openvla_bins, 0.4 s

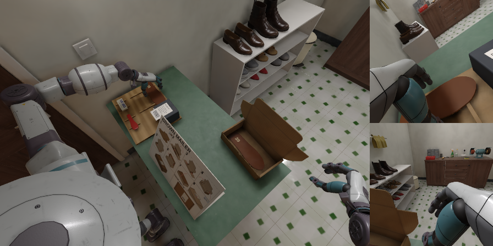R 519 195 662, -18 -2 98, 83 -53 14, 50, tips 21 23 153, 30 93 154, 6 93 154. L -212 -217 1158, 8 51 86, -81 53 -24, 91, tips 21 -2 154, 30 -113 155, 5 -114 154. Base. Camera 1735, -7 -50 -86

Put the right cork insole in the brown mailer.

128 128 128 128 128 128 106 128 128 128 128 128 128 128 128 128 130 138 144 128 128 128 195 128 128 128 128 128 128 128 128 128 128 128 128
